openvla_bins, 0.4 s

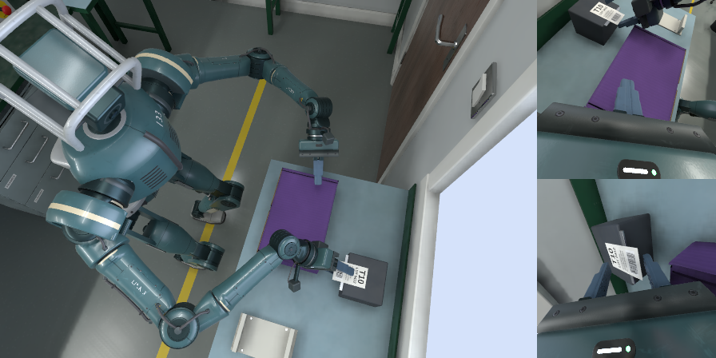R 201 254 901, 77 44 46, -57 17 80, 55. L 146 4 958, 3 97 24, -100 1 7, 0. Base. Camera 1024, -6 -41 -91

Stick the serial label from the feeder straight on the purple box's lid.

128 128 128 128 128 128 27 128 128 128 128 128 128 1 128 128 128
